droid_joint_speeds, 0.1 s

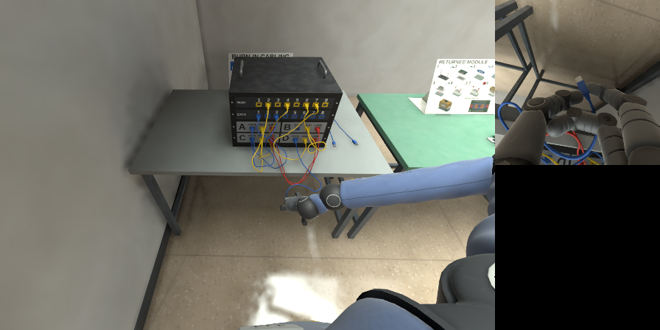R joints 58 65 -105 122 -15 -64 20, 634 -366 724, 61 -15 -78, 10 99 -11, 0, tips 0 -1 169, 15 25 176, -15 -24 119. Torso joints 755. Base. Head -14 46. Camera 133 -27 1571, 67 -16 -72, -24 -97 0

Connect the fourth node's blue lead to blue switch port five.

[0.28, 0.15, 0.06, 0.22, -0.52, 0.14, -0.65, 1.00, 0.000, 0.000, 0.000, 0.000, 0.000, 0.000, 0.000, 0.000, 0.000, 0.000, 0.000, 0.000, 0.00, 0.00, 0.00]
